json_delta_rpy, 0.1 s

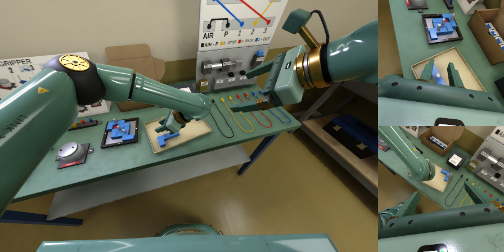R 436 -153 304, 54 50 -67, 82 -48 30, 110. L 495 112 94, 18 72 -67, 97 -24 0, 34. Base. Camera 152 -2 498, 64 -1 -76, -2 -100 0

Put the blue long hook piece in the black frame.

{"left": {"position": {"x": -0.7, "y": -7.2, "z": -3.6}, "rotation": {"roll": 0.0, "pitch": -0.1, "yaw": 1.4}}}
